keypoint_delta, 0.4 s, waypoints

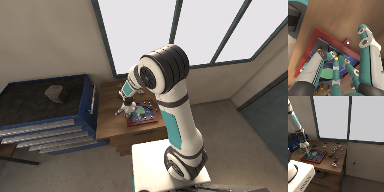R -108 748 413, -1 100 2, 17 -2 99, 6, tips 0 -12 146, 90 -29 145, 7 9 146, -6 8 146, -89 -29 145. Base. Camera 804, 0 79 62, 100 0 0

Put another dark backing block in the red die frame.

R499506499502500505500501493t500514491i500500500m490488491r509490491l499500500 B500500500
